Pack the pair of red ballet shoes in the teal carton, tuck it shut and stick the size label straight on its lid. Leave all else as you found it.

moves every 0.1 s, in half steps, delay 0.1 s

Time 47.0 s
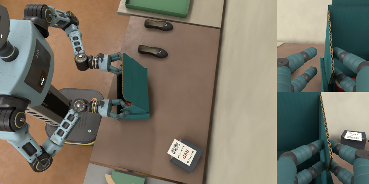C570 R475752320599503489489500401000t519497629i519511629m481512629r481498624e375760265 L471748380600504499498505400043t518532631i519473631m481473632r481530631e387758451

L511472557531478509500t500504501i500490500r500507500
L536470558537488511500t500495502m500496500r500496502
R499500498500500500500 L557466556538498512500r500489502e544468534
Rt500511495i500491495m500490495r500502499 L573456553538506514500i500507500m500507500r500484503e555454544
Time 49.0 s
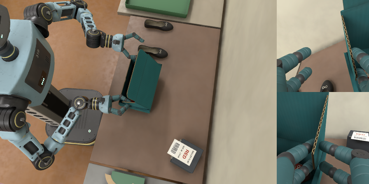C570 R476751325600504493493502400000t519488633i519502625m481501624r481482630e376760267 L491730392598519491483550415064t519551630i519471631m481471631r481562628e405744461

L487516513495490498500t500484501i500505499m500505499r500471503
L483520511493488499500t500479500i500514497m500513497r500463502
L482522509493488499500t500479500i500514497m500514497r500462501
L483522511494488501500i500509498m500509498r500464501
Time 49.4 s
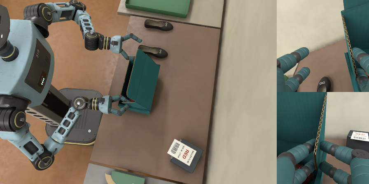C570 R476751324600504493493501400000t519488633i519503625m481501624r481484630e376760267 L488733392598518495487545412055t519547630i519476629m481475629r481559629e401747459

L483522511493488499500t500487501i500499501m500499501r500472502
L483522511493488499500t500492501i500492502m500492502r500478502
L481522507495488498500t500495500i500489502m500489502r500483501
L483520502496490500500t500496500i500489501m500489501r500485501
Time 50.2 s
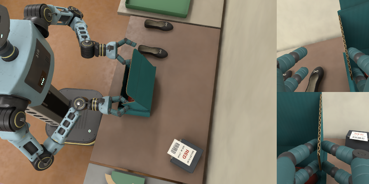C570 R476752323600504492492501400000t519491632i519505626m481505626r481490628e376760267 L482741390598518503496537407061t519544631i519466631m481466631r481554630e396754454

L494500474t500499500
L497500477t500498500i500493500m500494500r500489500
Ri500494497m500492496r500506497 L497500481t500499500
Lr500496499
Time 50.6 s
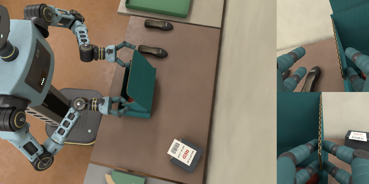C570 R476752323600504492492501400000t519491632i519505626m481506626r481491628e376760267 L482741386598518504497537407063t519541631i519463631m481462631r481542632e398756450

Lr500499500
Li500499500r500501500
R497498499500500500500 L496498500499500498500
L489500501500498496500
L478500500499496489500
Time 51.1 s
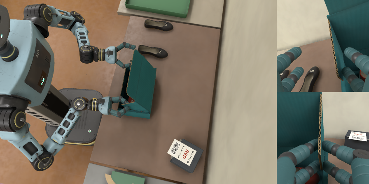C570 R476752323600505492492500400000t519491632i519505626m481505626r481491628e376760266 L481741385598517504497536407066t519541631i519459631m481459631r481541631e398756449

L461500502497494481500
L448500504496492473500
R498500501 L441502512496488469500
L446504522497486468500
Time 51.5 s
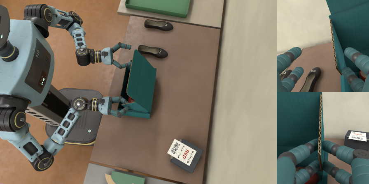C570 R476752323600505492492500400000t519491632i519505626m481505626r481491628e376760266 L474741386600506508505535406066t519541631i519459631m481459631r481541631e391757451

L463502538498482470500e475492521
Rt500513494i500493497 L488500551499484476500
L515498557501488488500
L538494555505494502500
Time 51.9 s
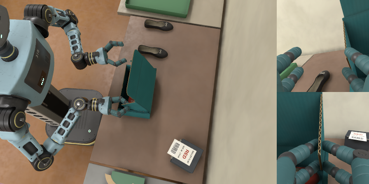C570 R476752323600505492492500400000t519491632i519505626m481505626r481491628e376760267 L469741393598489517519532407066t519541631i519459631m481459631r481541631e388755456

L555486544508504516500
L565480532510514524500
Rm500491496r500505498 L570476523511520530500e539446547
L571470516513524531500e547440544
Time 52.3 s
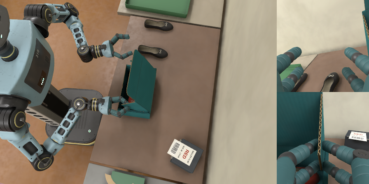C570 R476752323600505492492500400000t519491632i519505626m481505625r481491628e376760267 L480739401599498513513538408066t519541631i519459631m481459631r481541631e392747463

L572462509516526528500e549436540
L572452504521528523500
L571440498525530519500
L565428492527532513500
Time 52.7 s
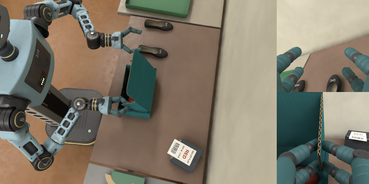C570 R476752323600505492492500400000t519491632i519505626m481505625r481490628e376760267 L493733403599514498492548413066t519541631i519459631m481459631r481541631e401736469

L558418482528532511500
L550412475529532508500
L538410465530532507500
Ri500492496m500491495 L527410455530534507500
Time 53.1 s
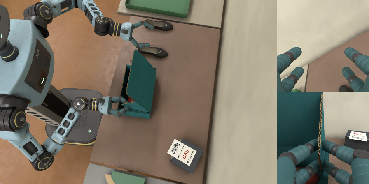C570 R476752323600505492492500400000t519491632i519505626m481505625r481490628e376760267 L504719400596522483473561426066t519541631i519459631m481459631r481541631e411727470

L514412444530534507500e563450479
L503418434530534505500e565454470
L492426426530532505500
L482434420530532505500
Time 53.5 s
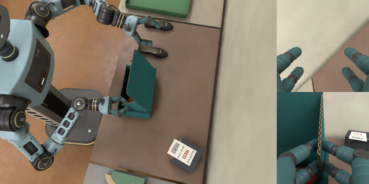C570 R476752323600505492492500400000t519491632i519505626m481505625r481490628e376760267 L507705390590531469457572445066t519541631i519459631m481459631r481541631e423719464

L474444412531534504500
L469458406531534504500
L464470402530532505500
L461482399530532505500
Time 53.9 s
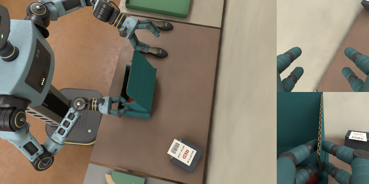C570 R476752323600505492492500400000t519491632i519505626m481505625r481490628e376760267 L503696374581541459445578470066t519541631i519459631m481459631r481541631e434713454

L454494395530532507500
L455502397530530507500
L458510407526528507500e532470435
L465512421521524505500
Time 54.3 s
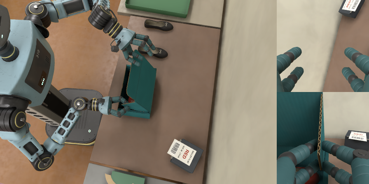C570 R476752323600505492492500400000t519491632i519505626m481505625r481490628e376760267 L495695355571553453438579496066t519541631i519459631m481459631r481541631e442707441

L474512444515518504500
L482510464510512502500
L489506483505506502500
Rt499512495i500492496m500490495r500505498
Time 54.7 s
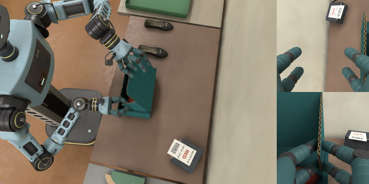C570 R476752323600505492492500400000t519491632i519505626m481505625r481490628e376760267 L491698345564559451437577510066t519541631i519459631m481459631r481541631e444705435

L497498499
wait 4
L497500499
hold
hold
hold
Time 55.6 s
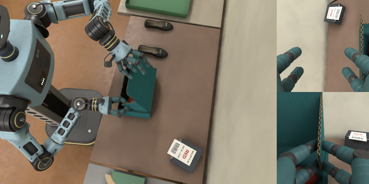C570 R476752323600504492492500400000t519491632i519504625m481505625r481490629e376760266 L491698344564560451437577511066t519541631i519459631m481459631r481541631e444705435

L494504501
L489510501
L479520504
L469528504501500502500
L461538506501500506500
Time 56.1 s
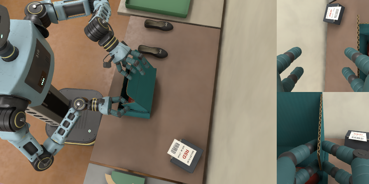C570 R476752323600505492492500400000t519491632i519504625m481505625r481490629e375760267 L489700345564560451437577511066t519541631i519459631m481459631r481540631e444707436

L459546507502500513500
L465552506504500521500r500504500
Rt501512495m499490494 L475554504505500529500r500506500
L487552502506500535500
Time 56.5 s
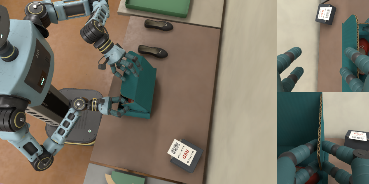C570 R476752323600504492492500400000t518491632i519504625m481505625r481490629e375760266 L482708346558566452430571512066t519541631i519459631m481459631r481537631e443710437

L496550500507500541500r500507500
L502548499509500545500r500508500
L506548499508500547500r500510500
L509550500508500547500r500511500
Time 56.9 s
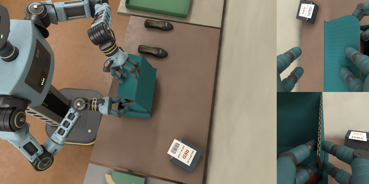C570 R476752323600504492492500400000t519491632i519504625m481504625r481490629e375760267 L482717346540580456415550514066t519541631i519459631m481459631r481536631e444711433

L511552499507500546500r500513500
L514552497509500545500
L516554496509500545500r500510500
L520556495507500546500
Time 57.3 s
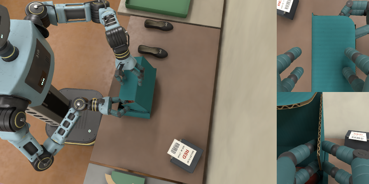C570 R476752323600504492492500400000t519491632i519504625m481504625r481490629e375760267 L484726346514590460404522516066t519541631i519459631m481459631r481545631e445712427

L522556496507500546500r500503500
L522552496507500541500r500499500
L522546496506500535500
L518534496505500524500r500497500
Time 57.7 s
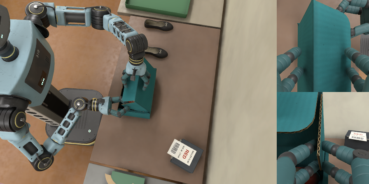C570 R476752323600504492492500400000t519491632i519504625m481504625r481490629e375760267 L487736345488592464402494517066t519541631i519459631m481459631r481547631e446712417

L513524498504500516500r500496500
L506514499r500495501
Lr500494501
Rr499504498 L498504501r500494501
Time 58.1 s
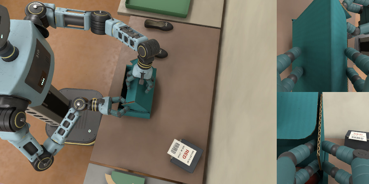C570 R476752323600504492492500400000t519491632i519504625m481504625r481490629e375760267 L489739345478591466403483517066t519541631i519459631m481459631r481546631e446710412

Lr500493501
hold
Lr500493500
Lr500494500
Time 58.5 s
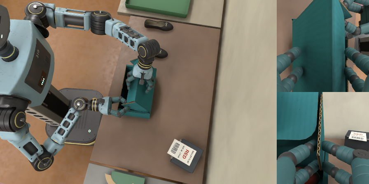C570 R476752323600504492492500400000t519491632i519504625m481504625r481490629e375760266 L489740345478591466403483517066t519541631i519459631m481458631r481543631e446710413

Lr500494500
Lm500501500
Rt500506498i500496498m500495498r500502500 Lt500498500i500503500m500503500r500496500
R497498499t499500500i500499500m500500501r500500501 L498502501499500498500t500493500i500510500m500510500r500490500
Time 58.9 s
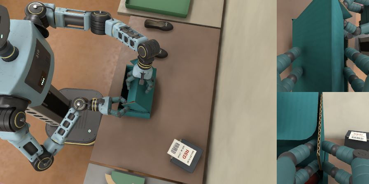C570 R476752323600504492492500400000t519491632i519504625m481504625r481490629e376760267 L489740345479592466403483517066t519541631i519459631m481458631r481541631e446711413

R489498501t500498500i500502500m500502500r500498500 L500502500498500496500t500488499i500517498m500518498r500482498
R479496504t500496499i500504500m500504500r500496499 L500502500499500494500t500487498i500520497m500522497r500478497
R465494506500502500500t500488499i500511502m500511502r500490500 L500502500498500492500t500502500i500497500m500503500r500498500
R448492508500504500500t500490499i500515504m500516504r500491501 L498500501497498490500t500506501i500491501
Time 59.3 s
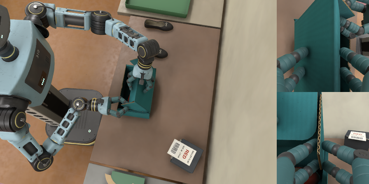C570 R474751323600504492492500400004t519487632i519507626m481508626r481487629e374760266 L490740344481592466402486517040t519529630i519474630m481467630r481531630e446711414

R437492505500506500500t500494499i500512504m500515505r500496502 L498500501498498492500t500508501i500487501m500496501r500506500
R437490496499508498500t500500499i500505503m500506503e468498494 L500502500499500494500t500503501i500494501r500503501
R452490479497508499500i500501502m500500502r500500501 L500504500499500494500i500498500
R470492462494510501500i500500501m500498501 L496506500498500492500t500499500
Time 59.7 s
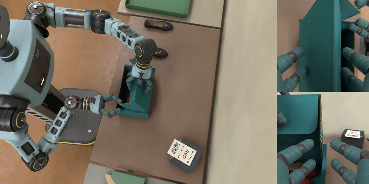C570 R463750323599504489489500401024t519479631i519519630m481521630r481481631e367759265 L490740344485592465402491517058t519537631i519463631m481464631r481539631e446712415

R489492447487510506500 L490510503496500484500i500501500r500498500e496516533
R510492439480508510500 L482514504495500476500r500497500e495522547
R527490437474504515500i500501500 L476520505494500470500r500496500
R539492445470500520500 L470528506493500463500r500496500
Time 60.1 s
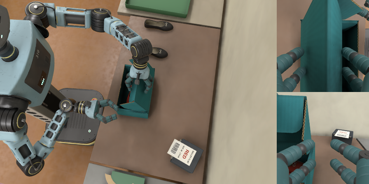C570 R462749313598507483484491402024t519480631i519519631m481520631r481480631e367755258 L488742345495593463401502516057t519536631i519463631m481462631r481539631e445716423

R546490453467496523500 L468534507493500459500m500503500r500495500
R546492459465494524500e544470467 L468538507491500455500m500505500
R548492462463494525500e550470470 L470540508491500455500r500495500
R548494467464494527500 L474544506492500457500m500506500
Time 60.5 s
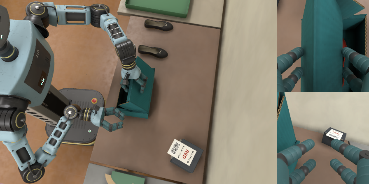C570 R471748304597517483489469406024t519480631i519520631m481520631r481480631e374750252 L484747345520589459406529516057t519536631i519463631m481460631r481538631e440723435

R546494470466494526500 L478544504491500460500m500507501
R539494476470496524500 L482540504493500463500m500508501
R531494482476496519500 L487534504495500471500
R523496488482498513500 L490526503496500479500i500501500m500509500r500495499
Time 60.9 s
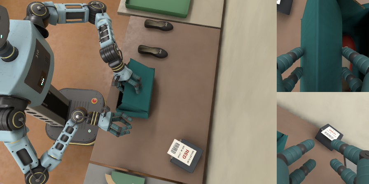C570 R479747299594528482499449414024t519480631i519520631m481520631r481480631e382747250 L480753346543579455416553514057t519536631i519463631m481460631r481537631e435729442

R514498493490498507500 L495520503m500510500
L498514501498500496500m500511500
L501508502m500512500
Lm500513500
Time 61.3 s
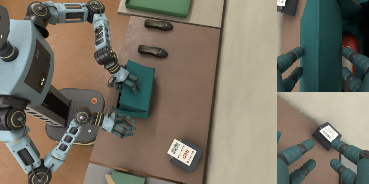C570 R481747298593531481502443418024t519480631i519520631m481520631r481480631e384746250 L479755346549574454421560513057t519536631i519463631m481460631r481537631e433730444

hold
Lm500514500
Lm500514499
Li500502500m500515499r500494500
R499500503
R499500503498500501500 Li500501500m500516499
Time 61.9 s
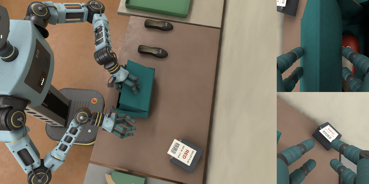C570 R481747298593531481502444417024t519480631i519520631m481520631r481480631e384746250 L479755346549574454421560513056t519536631i519464631m481461631r481538631e433730444

Lr500493499
Lm500516499
Lm500517499r500492499
Li500499500
L498506501501500506500t500507500i500493500m500511500r500499500
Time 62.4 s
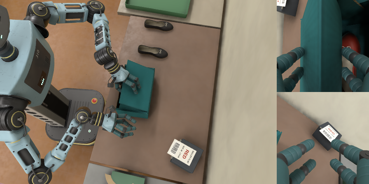C570 R481747298593531481502443418024t519480631i519520631m481520631r481480631e384746250 L479755346549574454421560513056t519536631i519464631m481461631r481537631e433730444

R502500499498500501500 L496504500502500513500t500518500i500481500m500497502r500513500
R504500498497500504500 L492504502504498521500t500519500i500481500m500493503r500518500
R505498497496500504500 L491502500504498525500m500491502r500517499
R509498496494498505500 L491502500504498527500m500492501r500513499
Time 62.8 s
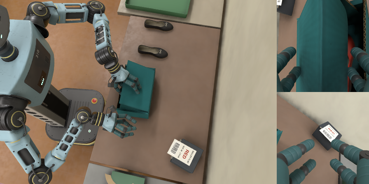C570 R482747298592533480503442419024t519480631i519520631m481520631r481480631e385746250 L478756346543579455416553514091t519553632i519446632m481452633r481554631e434730442

R517496494488498508500 L491498500505498533500m500493500r500508499
R524496490480496514500 L491494500506498539500t500503499m500495499r500502500
R534494487473496522500 L491492500506500544500m500497499r500501500
R543494483469494527500e556478505 L494490501506500544500t500499500i500501500m500498500r500501500
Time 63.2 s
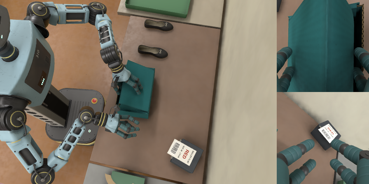C570 R486747296590538478510434426024t519480631i519520631m481520631r481480631e389745251 L477755346526587458407534514097t519557631i519444631m481441631r481556632e437728438

R547492483465494529500 L492492502507500541500t500499500i500500499m500503500r500501499
R548492485465494529500 L494498501506500539500m500507501r500501499
R549492487465494529500 L495504503506500535500m500511502
R550492488465494529500 L496510502504500531500i500501500m500514503r500496500
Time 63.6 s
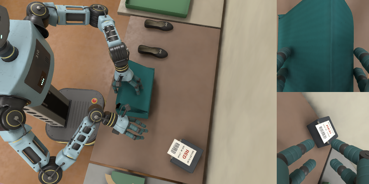C570 R495746293583548472525422442024t519480631i519520631m481520631r481480631e400741254 L475754346506592462402512515096t519556631i519444630m481437629r481559630e440726433

R548492489465494529500 L495510503504500525500m500513503r500496500
R547490492465494529500 L492510502503500523500i500500501m500512503
R544490494469496527500 L492508502503500519500m500512503r500497501e505494488
R538490495474496524500 L494510501503500514500r500499500
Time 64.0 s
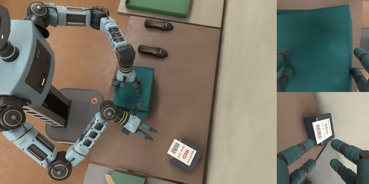C570 R504745291575555463541417461024t519480631i519520631m481520631r481480631e411737259 L474755347494593463401499515096t519556631i519444631m481443631r481555631e441725430

R529492495480496519500 L496512502502500513500m500509502r500500501
R519494497486496512500 L498512501r500501500
L498516501
R503498501 L496518502501498506500
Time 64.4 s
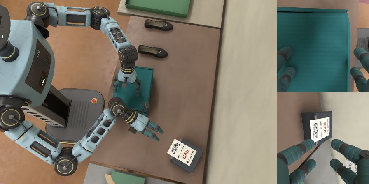C570 R508744290571557459549418471024t519480631i519520631m481520631r481480631e416734262 L474756347490593464401496515096t519556631i519444631m481445631r481556631e441725430

R501500502500500500500 L496518502
hold
L501516502501500506500
hold
